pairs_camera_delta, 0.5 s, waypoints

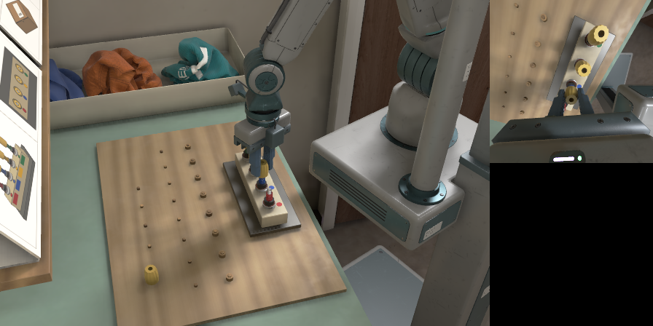R 35 7 1186, 0 78 63, 74 -42 52, 24. Base. Camera 867, 0 -78 -63

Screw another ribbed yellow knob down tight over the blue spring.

position x=+1 y=+0 z=+1 rotation rx=+0.6 ry=+51.4 rz=+41.3 grip=-6 | base forward=+0 left=+0 turn_left=+0.0
